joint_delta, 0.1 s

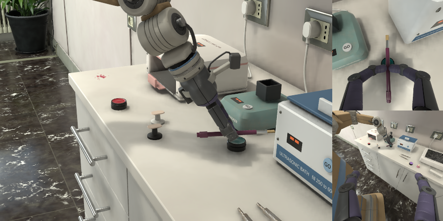R joints 89 28 -46 140 -69 -2 -143, 275 21 1154, 14 85 -50, 99 -17 -1, 126, tips 0 -74 146, 0 74 147. L joints 44 87 -52 94 -51 -19 -155, 416 628 888, 50 24 -83, 42 -91 0, 3, tips 0 11 130, 0 -9 131. Torso joints 479. Camera 615 -176 1286, -35 85 -39, 92 38 0

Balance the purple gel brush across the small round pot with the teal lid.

L504489503484495497494497t500495497i500509495
